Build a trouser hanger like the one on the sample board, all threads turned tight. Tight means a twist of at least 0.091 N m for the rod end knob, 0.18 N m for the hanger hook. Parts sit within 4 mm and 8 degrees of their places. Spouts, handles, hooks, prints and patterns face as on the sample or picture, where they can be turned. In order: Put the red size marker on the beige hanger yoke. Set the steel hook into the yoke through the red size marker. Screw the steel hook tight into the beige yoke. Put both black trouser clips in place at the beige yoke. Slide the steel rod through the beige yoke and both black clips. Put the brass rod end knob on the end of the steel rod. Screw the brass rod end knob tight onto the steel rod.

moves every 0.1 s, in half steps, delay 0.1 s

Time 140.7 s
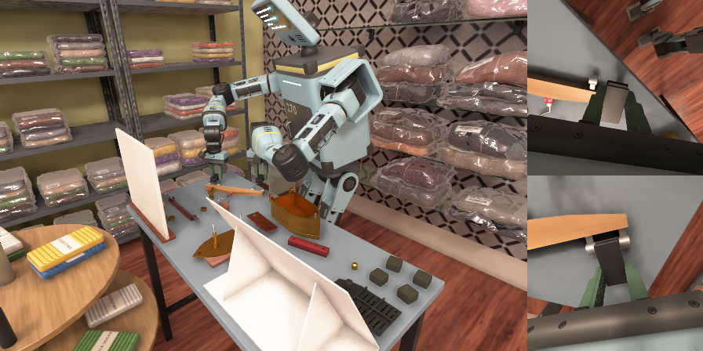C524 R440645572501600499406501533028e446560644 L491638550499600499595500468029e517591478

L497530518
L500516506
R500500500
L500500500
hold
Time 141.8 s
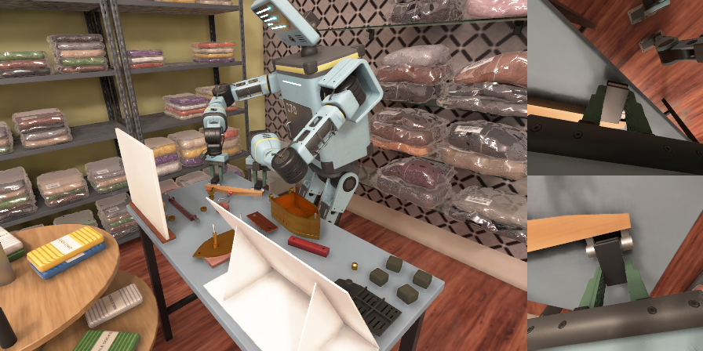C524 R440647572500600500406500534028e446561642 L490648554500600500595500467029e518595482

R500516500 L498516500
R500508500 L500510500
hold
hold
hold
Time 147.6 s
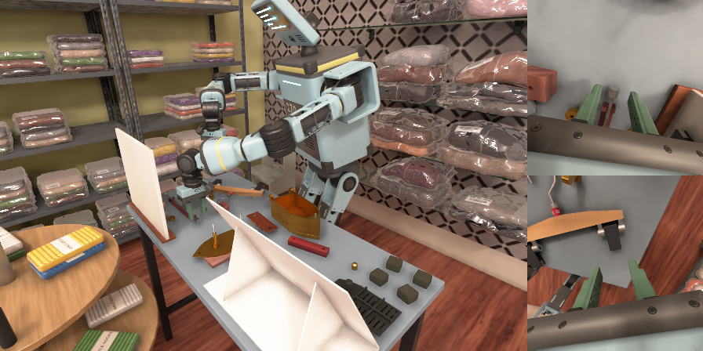C524 R441618573501600500406501533039e444546648 L433643484499600499423499436040e508568472

L500500500
hold
L500508500
L498522502
L498530504
L500528502
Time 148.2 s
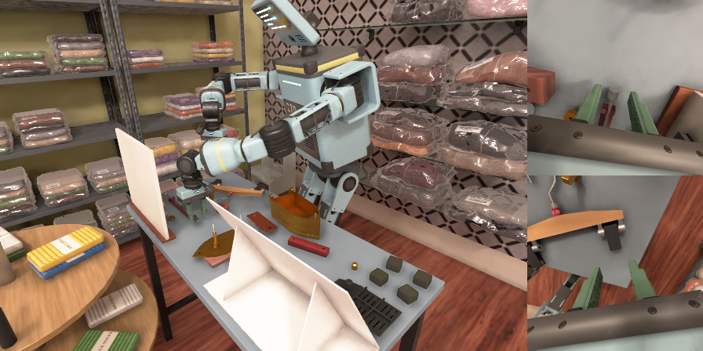C524 R441618573501600500406501533039e444546648 L433645484499600499423499436040e507569474

L500520500
hold
hold
L500500500500500500460
hold
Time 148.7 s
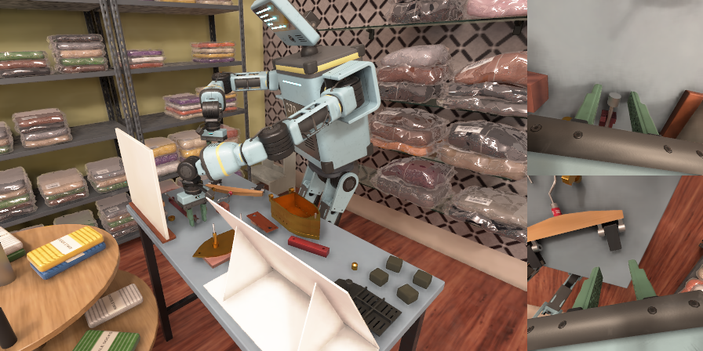C524 R441618573501600500406501533039e444546649 L433650485499600499423499436040e507571476

hold
hold
hold
hold
L512480497500502500500
L531460492
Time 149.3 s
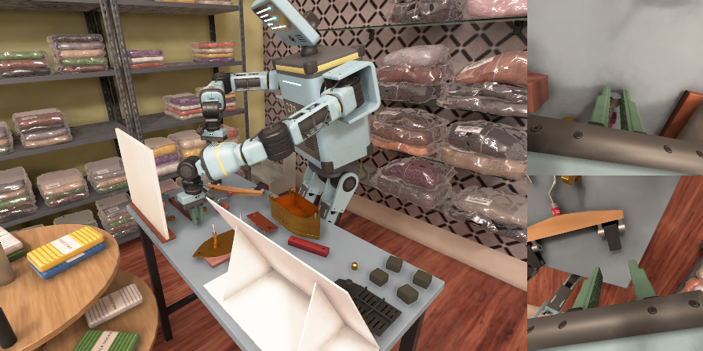C524 R441618573501600500406501533039e444546649 L433650485499600499423499436016e506571476

L555454486502506500500
L576460480502508500500
L590462477500508500500
L596464475500508500500
L600466473502510500500
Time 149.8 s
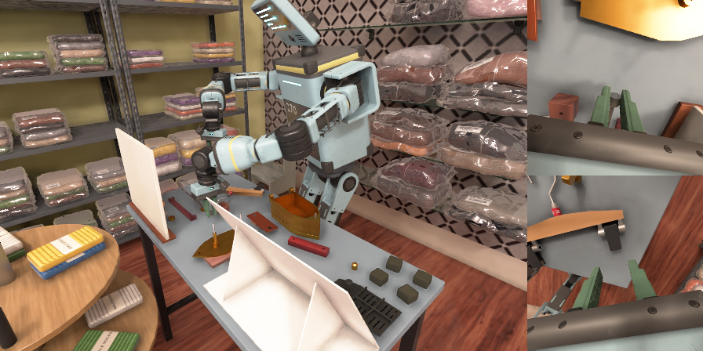C524 R441618573501600500406501533039e444546649 L449639481499600499420498441016e521565457

L600468473502510498500
L600466475500510498500
L600466475500510498500
L598466473500508500500e593468463
L598466473500508500500
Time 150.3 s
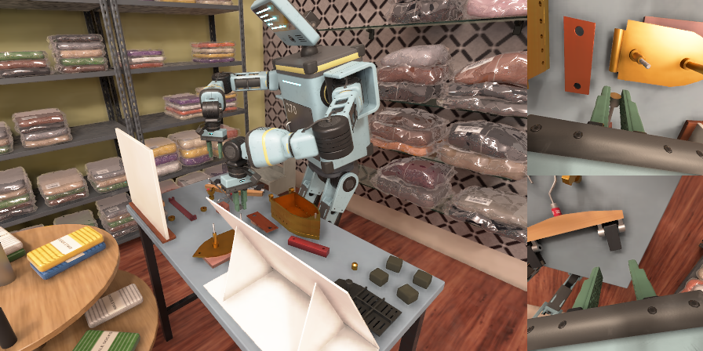C524 R441618573501600500406501533039e444546649 L477630474499600499414499449016e546558442

L600468475502510498500
L598466475502510498500
L596466473500508500500
R500500500 L592468475500508500500
L580474480500508498500
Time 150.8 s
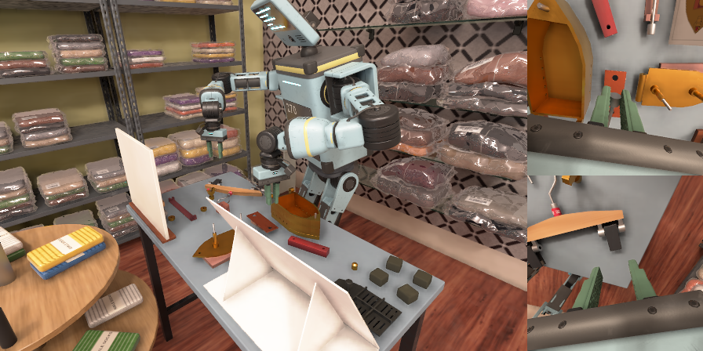C524 R441618573501600500406501533039e444546649 L504621467499600499410498456016e574551437

L559480486500506498500
L531490492
L508496497502500500500
L500500500
hold
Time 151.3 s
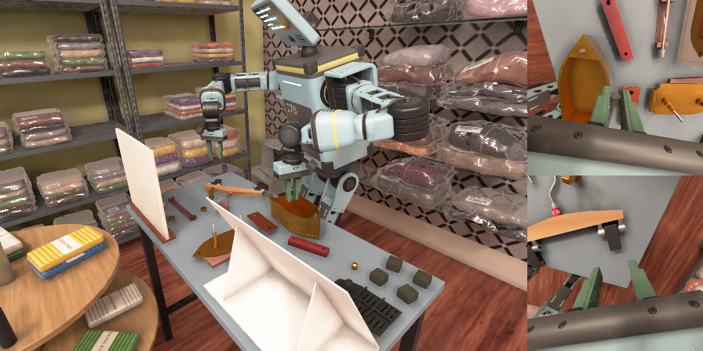C524 R441618573501600500406501533039e444546649 L517617464499600499408499460016e589547438

hold
B500502502
B499506504
B497510507
B496513510
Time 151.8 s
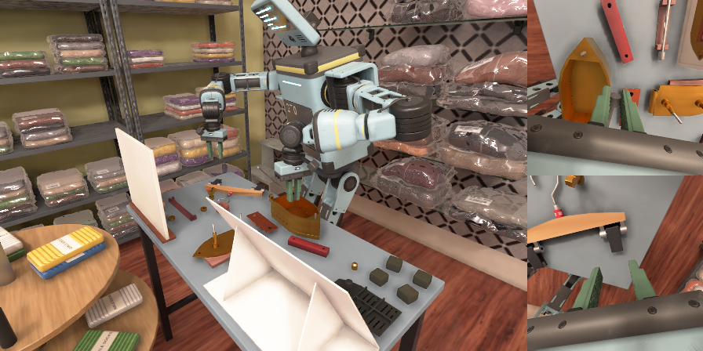C524 R442618571501600499405501533039e444546647 L519617462500600499409499460016e590547438

B496517512
B495521515
B494524517
B493527519
B493529521
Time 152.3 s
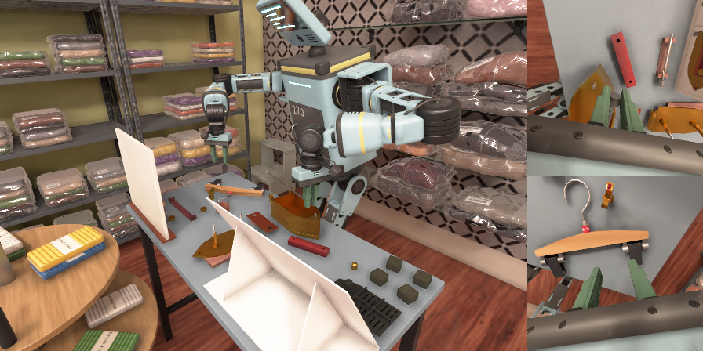C524 R449618555501600500404501527039e447546633 L532617451500600499411499454016e604547431

B492532523
B491534524
B491535525
B491536527
B490537527
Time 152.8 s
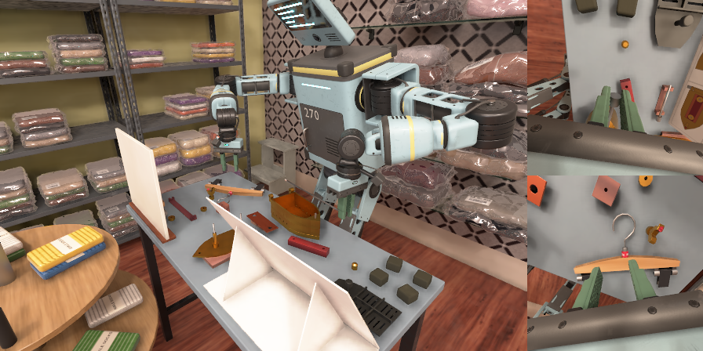C524 R463618530501600500402501518039e454546608 L556617434499600499416499446016e628547421

B490537527
B490537527
B491537527
B491536526
B491534525
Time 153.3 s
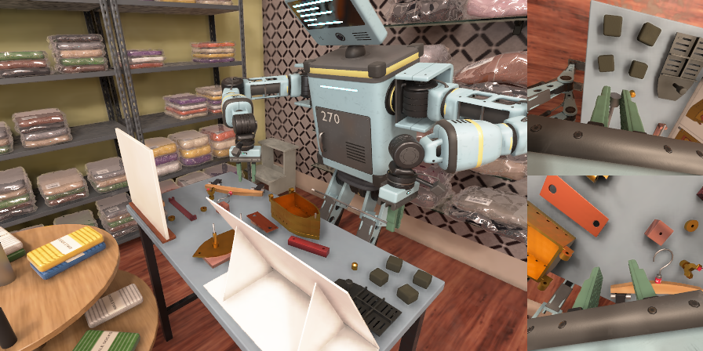C524 R482618504501600500400501508039e465546580 L584617418500600499422499438016e657547413

B491533524
B492530522
B493528520
B494525518
B495522516
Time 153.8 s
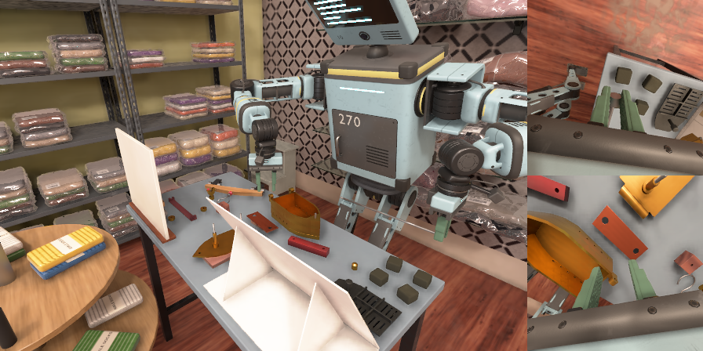C524 R500618484501600500400501499039e476546557 L609617406500600499427499431016e683547408

B496519514
B496516511
B497512508
B498508505
B499503503
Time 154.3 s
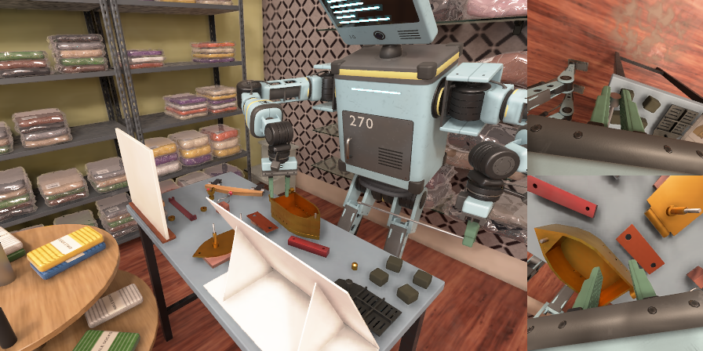C524 R509618474501600500400501495039e483546545 L622617401500600499430499428016e697547406

hold
hold
hold
hold
hold
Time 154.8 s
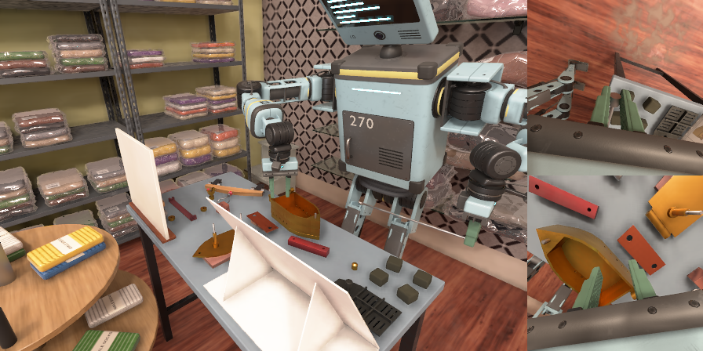C524 R510618473501600500400501494039e484546544 L622617401500600499431499428016e698547406

B500500506
B500500521
B500500539
B500500549
B500500549
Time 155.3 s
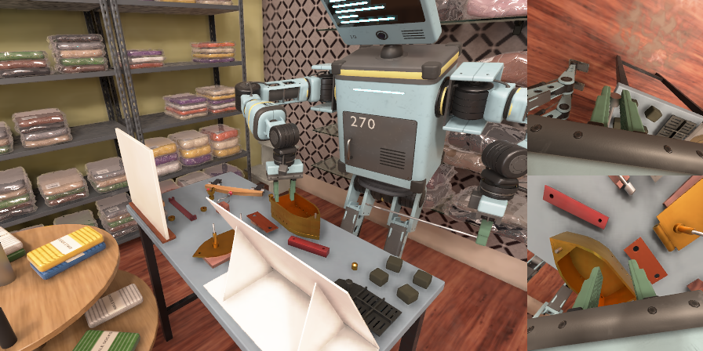C524 R514618465501600500401501486039e483546536 L632617403500600499437499422016e705547411

B500500538
B500500519
hold
hold
hold
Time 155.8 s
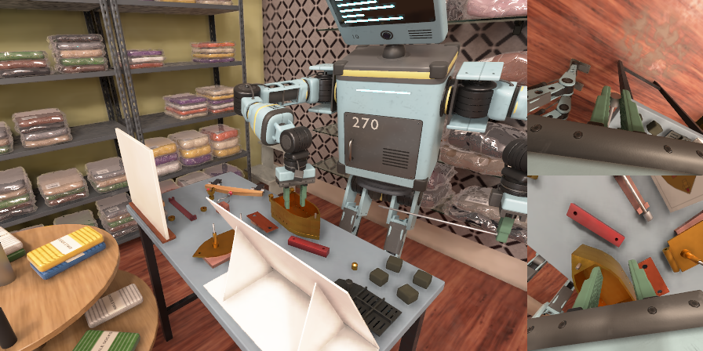C524 R520618456501600500403501477039e482546521 L644617405500600499444499417016e718547423

hold
R530516476
R558530452500502500500
R575536439500504500500
R579534436
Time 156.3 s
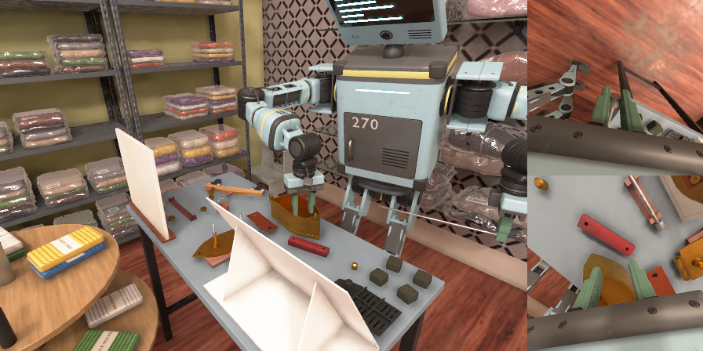C524 R528623450501600501402501478039e486549515 L643617405500600499444499417016e717547422

R581534436498502500500
R581532436498504500500
R579536436498504502500
R577542437
R568548445498502500500
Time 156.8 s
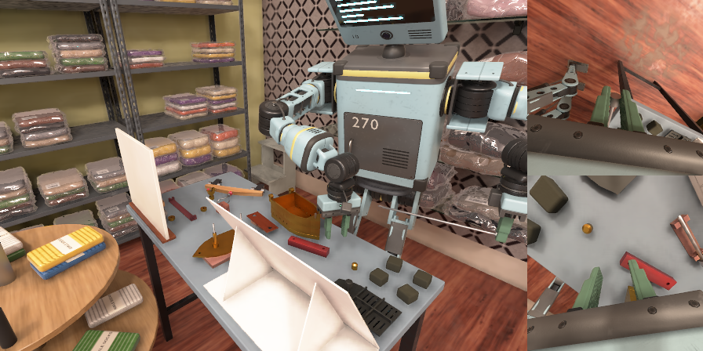C524 R551633432501600500402501481039e505557494 L643617405500600499444499417016e717547422

R558550452
R538544469498502500500
R521536482
R507520492
hold
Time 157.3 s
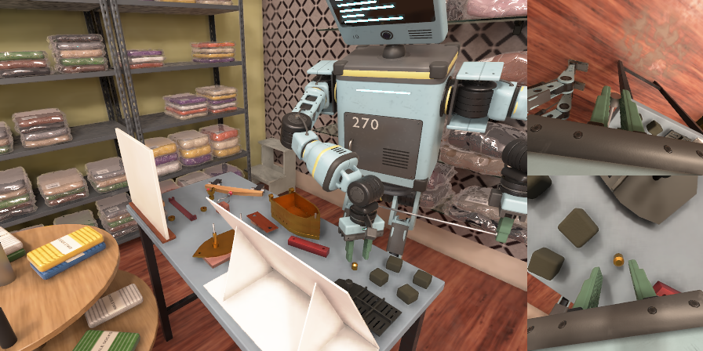C524 R562644423501600500401501483039e522566485 L643617405500600499444499417016e717547423

hold
R496506498
R492514495
R492522497
R492524499
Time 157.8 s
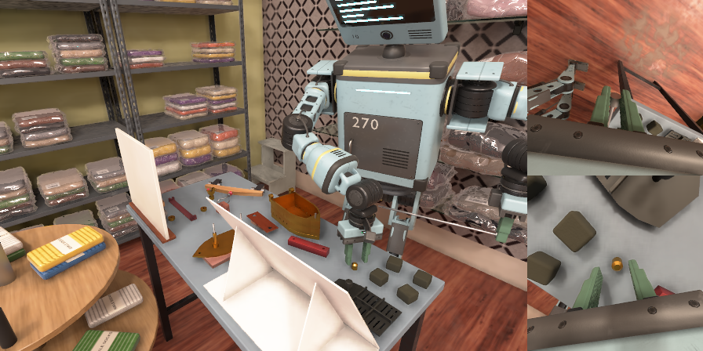C524 R561647422501600499401501483039e523567485 L643617405500600499444499417016e717547423

R496520500
R498514498
R500508500
R500504500
hold
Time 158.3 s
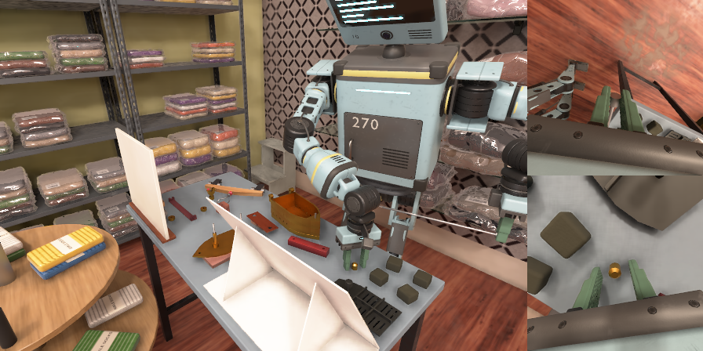C524 R561651422501600499401501483039e525570485 L643617405500600499444499417016e717547423

hold
R500500500500500500460
hold
hold
hold
hold
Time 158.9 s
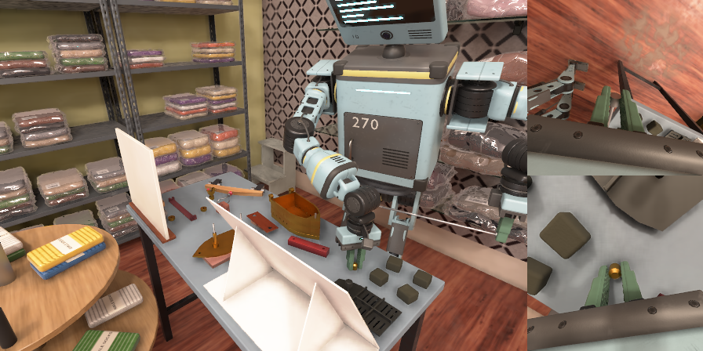C524 R561651422501600499401501483016e525570485 L643617405500600499444499417016e717547423

hold
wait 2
R496476504500502500500
R487454509500508500500
R475442518500516500500e453456511
R464438527500522500500e442454520
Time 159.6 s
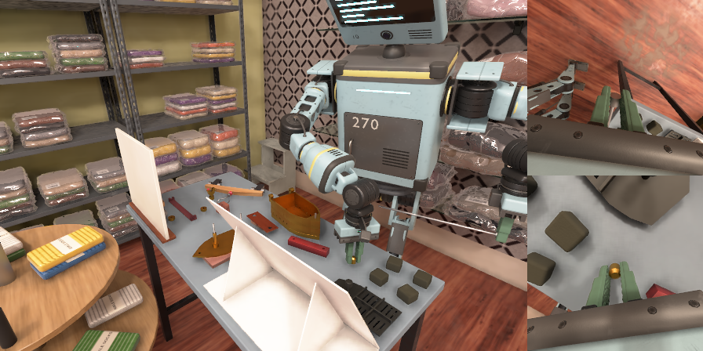C524 R559644423501600499401501487016e521567486 L643617405500600499444499417016e717547423

R455432533500526500500
R453430535500528498500
R451432537502530498500
R453436535502530500500
R462446527502524500500
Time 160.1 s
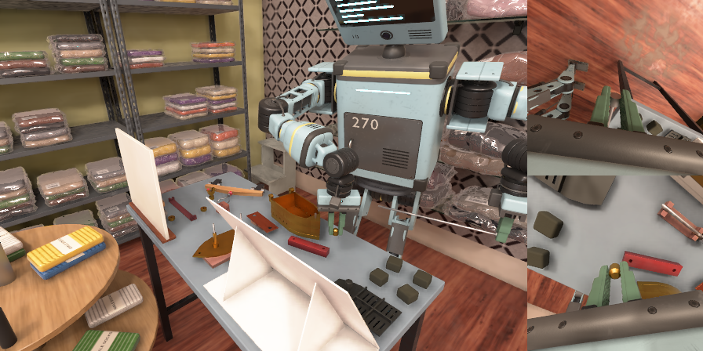C524 R546626432501600499401501513016e504555494 L643617405500600499444499417016e718547423

R470458522502518500500
R483478513500510500500
hold
R500500500
hold
hold
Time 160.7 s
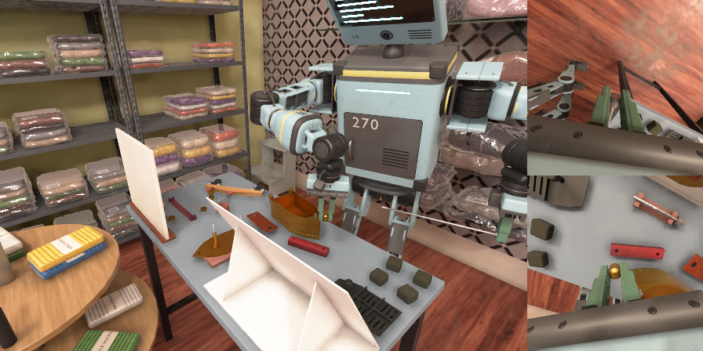C524 R541618436501600499403501525016e498549499 L643617405500600499444499417016e717547423

B499498500
B498496499
B497493499
B496489499
B495486498
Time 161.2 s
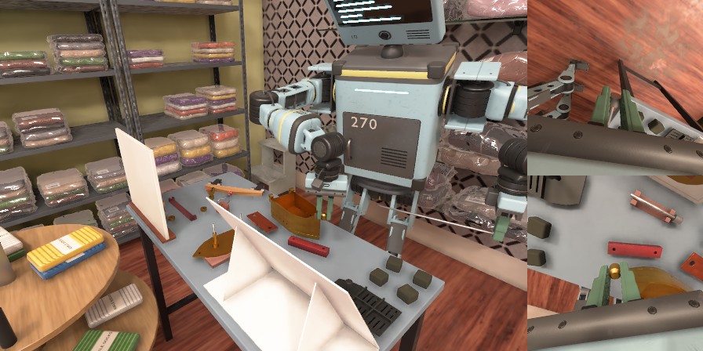C524 R540618438501600499403501525016e497549501 L642617407500600499444499417016e716547424

B494483498
B493480497
B491478497
B490476497
B490473497
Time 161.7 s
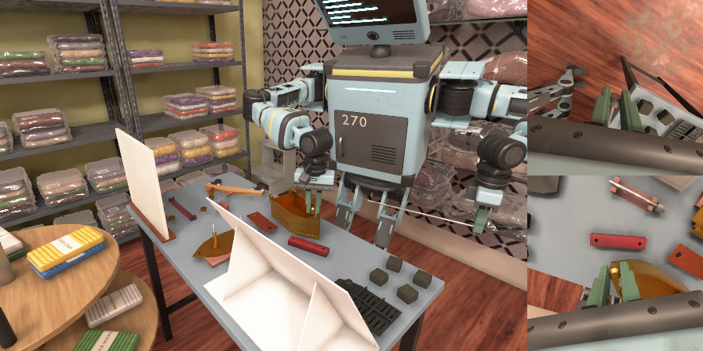C524 R532618449501600499403501526016e491549511 L635617416500600499443499418016e710547432

B489471496
B488469496
B487467496
B487465495
B486465495
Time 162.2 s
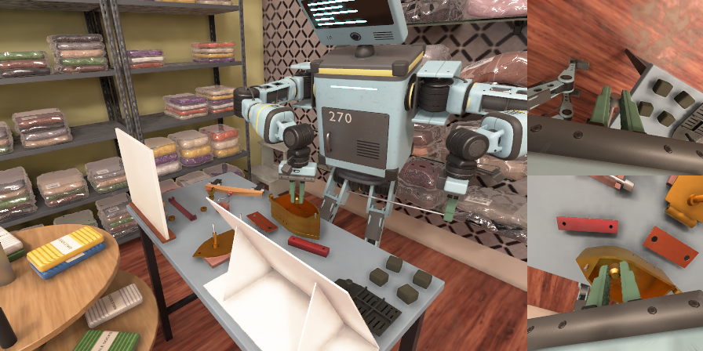C524 R522618465501600499404501527016e481549528 L623617432500600499442499419016e699547446

B486464495
B485462495
B485461495
B485462495
B485462495
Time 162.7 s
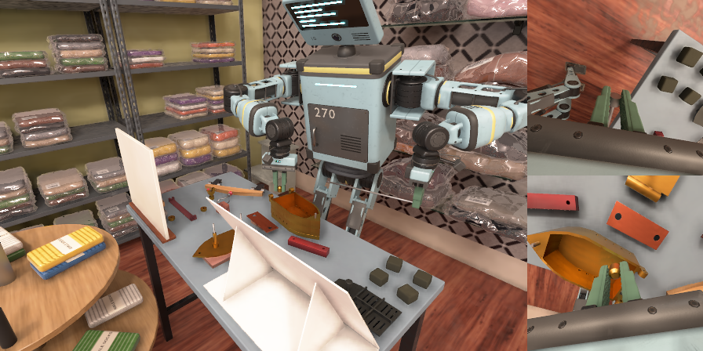C524 R509618486501600499404501529016e470549549 L610617451500600499440499420016e686547463

B485462495
B486462495
B486463496
B486464496
B486465495
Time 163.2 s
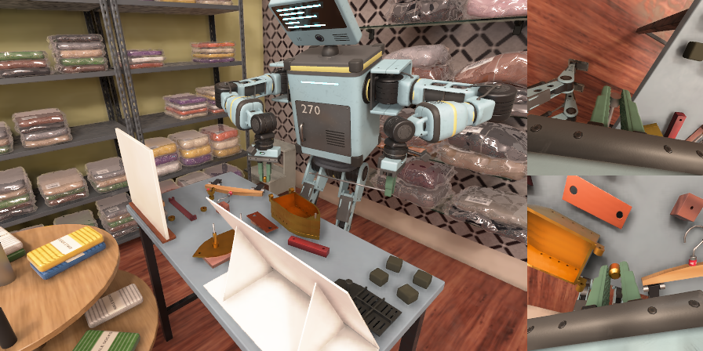C524 R496618507501600499405501531016e458549571 L596617470500600499439499421016e673547481

B487466495
B488468496
B488470496
B489472496
B490474497
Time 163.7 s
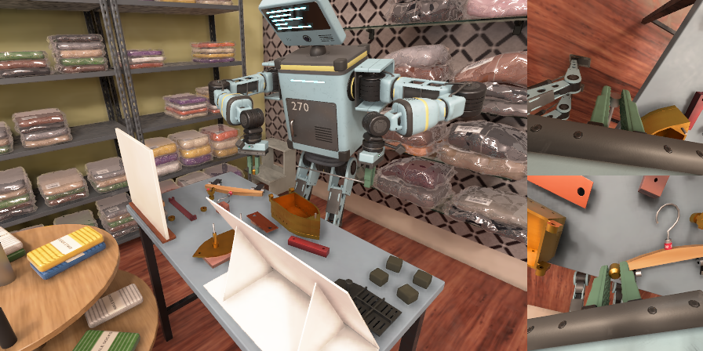C524 R486618526501600499405501532016e449549591 L585617486500600499437499422016e662547496

B491477497
B492479497
B493482498
B494485498
B495488498
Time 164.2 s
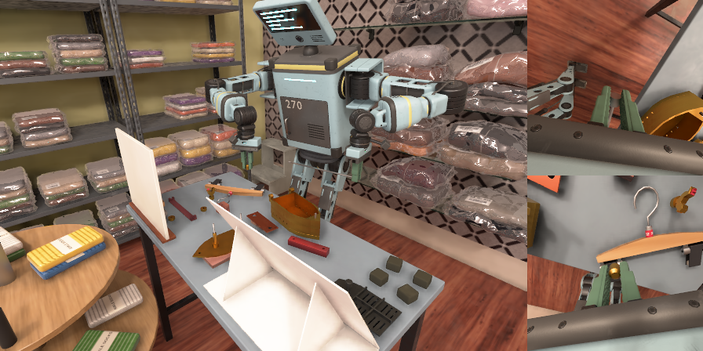C524 R479618538501600499406501533016e443549604 L578617498500600499437499423016e654547507

B497491499
B498494500
B499497500
hold
hold
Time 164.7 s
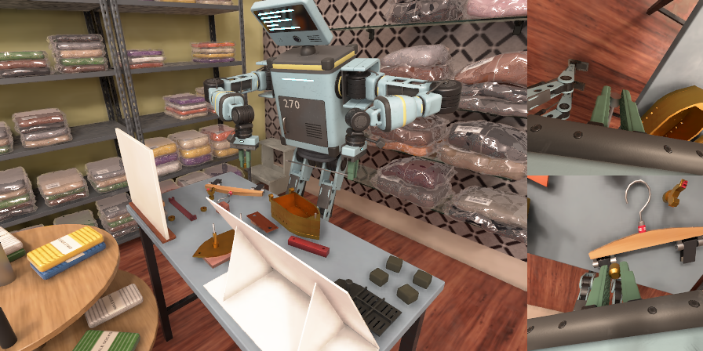C524 R477618542501600499406501534016e440549609 L576617501500600499436499423016e652547511

R497526492 L497532520500488500500
R493550483 L491566539500476502500
R493564479 L488584549502472502500
R492562477500500500500 L488586551502470502500
R493556481 L490586549502472502500
